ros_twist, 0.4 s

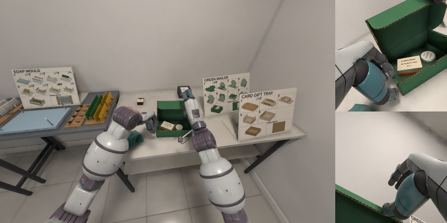R 732 -51 1030, 93 25 -28, 27 8 96, 47, tips 21 25 153, 30 93 154, 6 93 154. L 655 120 871, 4 -23 -97, -99 8 -6, 31, tips 22 -32 153, 30 -83 155, 5 -84 154. Base. Head 4 42. Camera 210 5 1409, 75 5 -66, 7 -100 0

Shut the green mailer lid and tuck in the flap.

right_twist: {linear: {x: 0.005, y: 0.002, z: -0.029}, angular: {x: -0.16, y: 0.62, z: -0.01}}
right_gripper: {position: 0.053}
right_thumb: {thumb_x: 0.001, thumb_y: -0.003, thumb_z: -0.001}
right_index: {index_x: 0.000, index_y: 0.000, index_z: 0.000}
right_middle: {middle_x: 0.000, middle_y: 0.000, middle_z: 0.000}
left_twist: {linear: {x: 0.000, y: 0.000, z: 0.000}, angular: {x: 0.00, y: 0.00, z: 0.00}}
left_gripper: {position: 0.037}
left_thumb: {thumb_x: 0.000, thumb_y: 0.000, thumb_z: 0.000}
left_index: {index_x: 0.000, index_y: 0.000, index_z: 0.000}
left_middle: {middle_x: 0.000, middle_y: 0.000, middle_z: 0.000}
cmd_vel: {linear: {x: 0.000, y: 0.000}, angular: {z: 0.000}}
head: {pan: 0.00, tilt: 0.00}
